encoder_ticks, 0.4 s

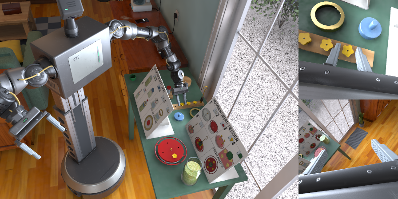R joints 40 104 3 137 -65 9 -41, 420 -440 591, 78 17 -60, 15 -98 -9, 110. L joints 36 67 -86 75 -1 15 -118, 487 500 35, 57 -40 -72, -58 -82 0, 38. Torso joints 933. Camera 941 -637 1324, -37 57 -73, 80 59 6
2502,3236,2077,3603,1308,2146,1577,110,2455,2812,1066,2906,2032,2222,703,38,933

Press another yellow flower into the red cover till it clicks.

2500,3236,2078,3603,1308,2146,1577,110,2456,2812,1066,2905,2031,2223,704,16,933
